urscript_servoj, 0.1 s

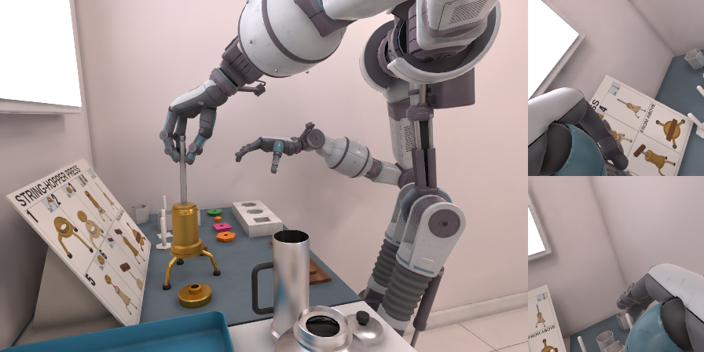R joints -12 18 -6 138 31 -40 42, 472 -79 1030, 38 76 -52, 92 -25 30, 119, tips 21 -14 152, 30 130 154, 6 130 155. L joints 92 80 -95 134 38 -63 54, 554 345 1107, 18 21 -96, -97 19 -14, 2, tips 22 -45 153, 30 -67 154, 6 -67 155. Torso joints 568. Base. Camera 261 1010 1192, 16 -97 -19, -99 -17 -1
servoj([-0.2108, 0.3127, -0.0992, 2.4022, 0.5406, -0.7022, 0.7271]) # right
rq_move(0) # right
set_thumb([0.021, -0.014, 0.152]) # right
set_index([0.030, 0.130, 0.154]) # right
set_middle([0.006, 0.130, 0.155]) # right
servoj([1.6008, 1.3960, -1.6611, 2.3364, 0.6607, -1.0964, 0.9342]) # left
rq_move(251) # left
set_thumb([0.022, -0.045, 0.153]) # left
set_index([0.030, -0.067, 0.154]) # left
set_middle([0.006, -0.067, 0.155]) # left
set_torso([0.568])
set_base([0.000, 0.000, 0.0000])

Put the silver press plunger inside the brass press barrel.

servoj([-0.2118, 0.3131, -0.0989, 2.4023, 0.5410, -0.7013, 0.7269]) # right
servoj([1.5926, 1.3924, -1.6633, 2.3349, 0.6500, -1.0944, 0.9414]) # left
rq_move(255) # left
set_thumb([0.023, -0.059, 0.149]) # left
set_index([0.029, -0.058, 0.152]) # left
set_middle([0.007, -0.062, 0.152]) # left
set_base([0.000, 0.000, -0.0001])
